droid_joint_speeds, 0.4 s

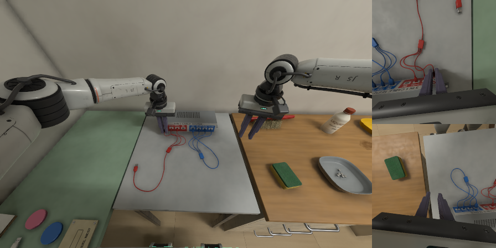R joints 108 46 -112 100 -79 80 -115, 472 -236 139, 0 0 -100, 26 97 0, 25. L joints 90 16 -108 61 -81 75 -136, 576 119 42, 0 0 -100, 1 100 0, 9. Torso joints 357. Base. Head 1 46. Camera 151 1 528, 70 1 -72, 1 -100 0

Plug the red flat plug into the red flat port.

[0.00, 0.00, 0.00, -0.01, 0.00, 0.00, 0.00, 0.80, -0.02, -0.06, 0.01, -0.14, 0.01, 0.01, -0.08, 1.00, 0.000, 0.000, 0.000, 0.000, 0.00, 0.00]
